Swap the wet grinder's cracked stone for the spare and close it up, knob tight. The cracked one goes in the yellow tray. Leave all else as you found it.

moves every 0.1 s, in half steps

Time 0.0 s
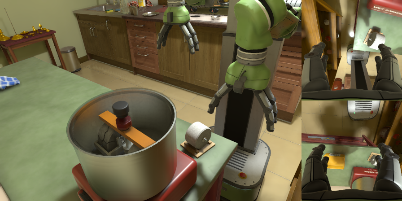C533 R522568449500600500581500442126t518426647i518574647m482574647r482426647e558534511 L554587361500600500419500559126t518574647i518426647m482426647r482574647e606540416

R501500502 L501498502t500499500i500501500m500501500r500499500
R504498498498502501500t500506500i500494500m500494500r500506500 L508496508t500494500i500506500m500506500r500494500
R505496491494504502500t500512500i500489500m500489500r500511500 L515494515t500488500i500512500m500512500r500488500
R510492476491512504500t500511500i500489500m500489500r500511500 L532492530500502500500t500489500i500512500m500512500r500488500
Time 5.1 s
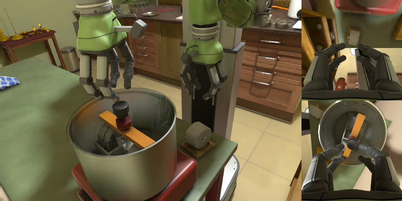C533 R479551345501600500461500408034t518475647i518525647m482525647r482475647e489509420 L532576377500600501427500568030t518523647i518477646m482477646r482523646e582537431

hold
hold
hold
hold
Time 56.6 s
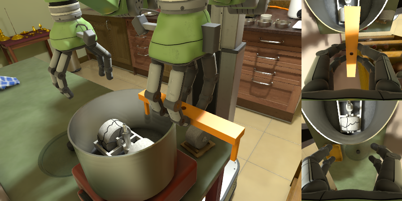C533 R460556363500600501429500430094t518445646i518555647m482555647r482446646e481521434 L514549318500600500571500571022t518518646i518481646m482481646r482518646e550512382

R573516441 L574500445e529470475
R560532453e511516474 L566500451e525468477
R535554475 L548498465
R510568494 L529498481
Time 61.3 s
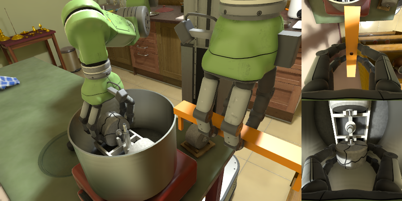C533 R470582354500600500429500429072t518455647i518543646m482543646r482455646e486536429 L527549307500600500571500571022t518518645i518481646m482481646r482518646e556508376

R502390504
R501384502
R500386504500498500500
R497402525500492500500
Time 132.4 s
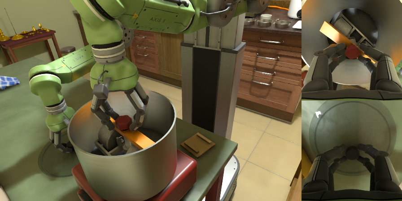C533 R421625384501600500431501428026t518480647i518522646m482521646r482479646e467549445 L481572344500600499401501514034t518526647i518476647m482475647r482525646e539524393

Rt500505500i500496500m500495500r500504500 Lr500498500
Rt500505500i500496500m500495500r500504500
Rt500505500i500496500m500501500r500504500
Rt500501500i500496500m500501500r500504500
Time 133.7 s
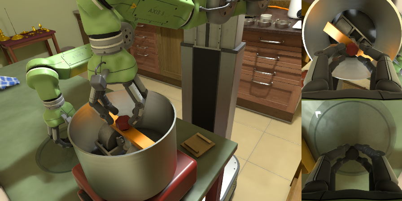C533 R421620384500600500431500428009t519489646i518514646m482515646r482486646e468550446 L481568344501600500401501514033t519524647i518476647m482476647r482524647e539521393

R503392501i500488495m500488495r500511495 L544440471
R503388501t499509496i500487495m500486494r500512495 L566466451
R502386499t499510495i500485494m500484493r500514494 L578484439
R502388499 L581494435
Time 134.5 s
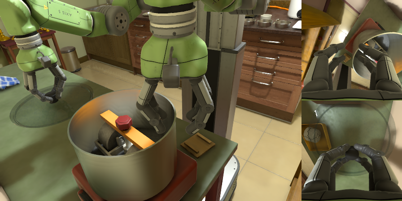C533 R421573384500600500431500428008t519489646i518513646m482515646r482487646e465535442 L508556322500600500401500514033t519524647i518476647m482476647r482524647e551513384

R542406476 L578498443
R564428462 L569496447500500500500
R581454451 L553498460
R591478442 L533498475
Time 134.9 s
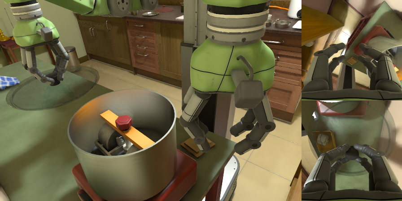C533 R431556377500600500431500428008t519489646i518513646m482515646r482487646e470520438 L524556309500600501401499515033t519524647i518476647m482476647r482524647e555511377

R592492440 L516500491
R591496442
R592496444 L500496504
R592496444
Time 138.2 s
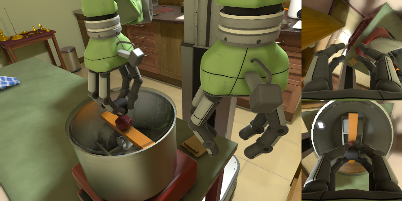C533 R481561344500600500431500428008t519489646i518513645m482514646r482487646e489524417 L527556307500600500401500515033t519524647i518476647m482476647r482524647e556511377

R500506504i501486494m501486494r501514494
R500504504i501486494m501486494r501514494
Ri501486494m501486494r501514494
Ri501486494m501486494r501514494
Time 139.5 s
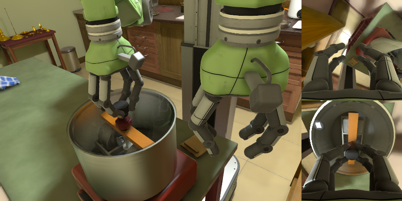C533 R481562344500600500431500428014t519486646i518516646m482517646r482484646e489525417 L527556307500600500401500515033t519524647i518476647m482476647r482524647e556511377

Rt500485500i500514501m500513500r500486501
Rt500490500i500511501m500510500r500491501
Rt500497500i500503500m500502500r500497500
Rt500501500i500499500r500501500
hold
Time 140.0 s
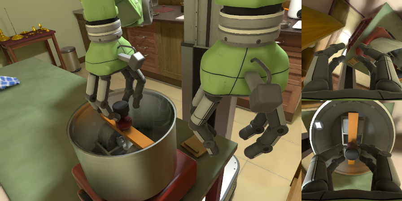C533 R481562344500600500431500428037t519473647i518527646m482527646r482473646e489525417 L527556307500600500401500515033t519524647i518476647m482476647r482524647e556511377

hold
R502482504
R500464504
R491440510
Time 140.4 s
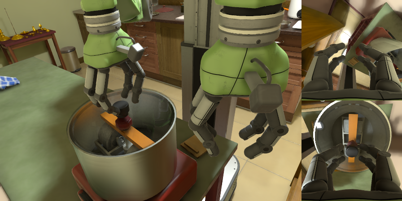C533 R481557344500600500431500428036t519474646i518526646m482527646r482474646e489522417 L527556307500600500401500515033t519524647i518476647m482476647r482524647e556511377

R481428521
R456444545
R434472565
R426488572
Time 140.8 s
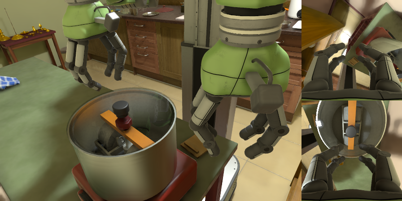C533 R472548352500600500431500428036t519474646i518526646m482527646r482474646e486513423 L527556307500600500401500515033t519524647i518476647m482476647r482524647e556511377

R428492567
R447496550501500502500
R467498531
R487500514
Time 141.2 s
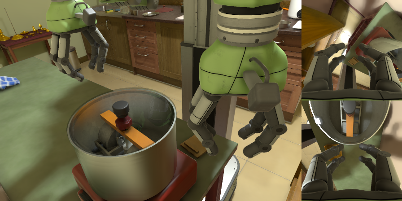C533 R460547363500600499431499428036t519474646i518526646m482527646r482474646e482513432 L527556308500600500401500515033t519524647i518476647m482476647r482524647e556511377

R498498505
L501498502
hold
hold
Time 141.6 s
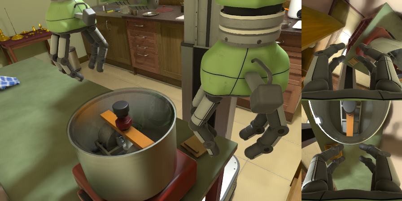C533 R460547363500600500431500428036t519474646i518526646m482527646r482474646e481512432 L527556307500600500401500515033t519524647i518476647m482476647r482524647e556511377

hold
hold
hold
hold
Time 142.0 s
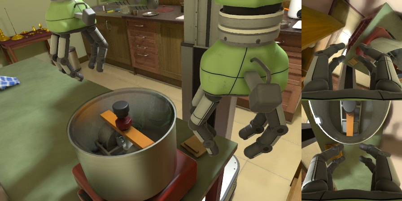C533 R460547363500600500431500428036t519474646i518526646m482527646r482474646e481512432 L527556307500600500401500515033t519524647i518476647m482476647r482524647e556511377

hold
hold
hold
hold
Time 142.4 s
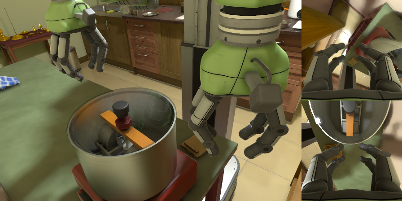C533 R460547363500600500431500428036t519474646i518526646m482527646r482474646e481512432 L527556307500600500401500515033t519524647i518476647m482476647r482524647e556511377

hold
R500500504
done
